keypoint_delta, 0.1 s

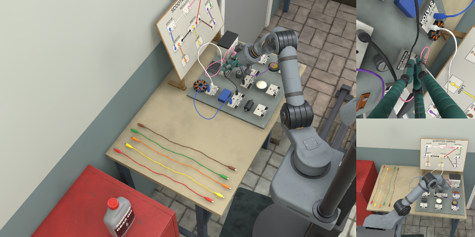R 131 1600 1423, -64 74 20, -60 -32 -73, 8. Base. Camera 1653, -5 82 57, 100 6 0

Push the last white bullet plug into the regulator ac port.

R500500500507504508493496492 B500500500
